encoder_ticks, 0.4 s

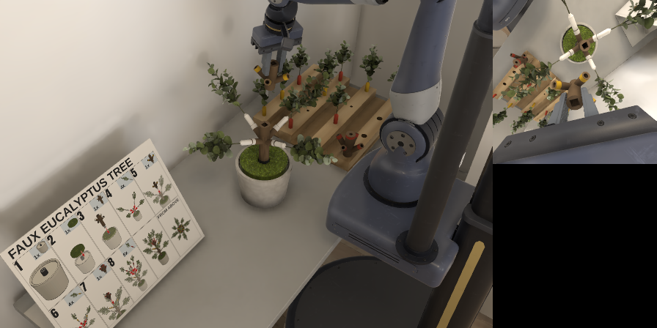R joints -2 9 98 -1 66 28, 427 10 355, 12 -1 -99, 44 90 4, 26. Torso joints 508. Base. Camera -218 965 1173, 43 -56 -71, -80 -60 -1
2025,2155,3166,2038,2794,2371,26,508,0,0,2048

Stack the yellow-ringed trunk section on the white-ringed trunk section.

1891,2175,3154,2043,2858,2355,0,508,0,0,2048
